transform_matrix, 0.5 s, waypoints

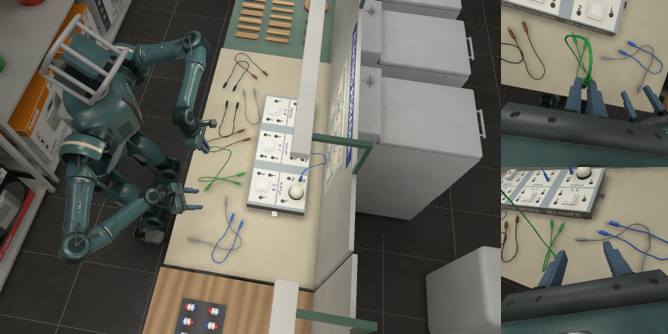R 419 -212 156, 72 35 -61, 44 -90 0, 60. L 425 -45 271, 34 -1 -94, 1 -100 1, 11. Base. Camera 683 -779 1572, -5 47 -88, 99 17 3
right matrix: 0.546 0.436 0.715 0.419 0.260 -0.900 0.349 -0.212 0.796 -0.005 -0.605 0.156; gripper: 0.060
left matrix: 0.941 0.015 0.337 0.425 0.018 -1.000 -0.006 -0.045 0.337 0.011 -0.942 0.271; gripper: 0.011
base: 0.000 0.000 0.000

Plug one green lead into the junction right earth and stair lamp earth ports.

right matrix: 0.527 0.503 0.685 0.419 0.301 -0.864 0.403 -0.143 0.795 -0.005 -0.607 0.144
left matrix: 0.717 -0.435 0.545 0.440 -0.342 -0.900 -0.269 -0.041 0.607 0.007 -0.794 0.357; gripper: 0.000
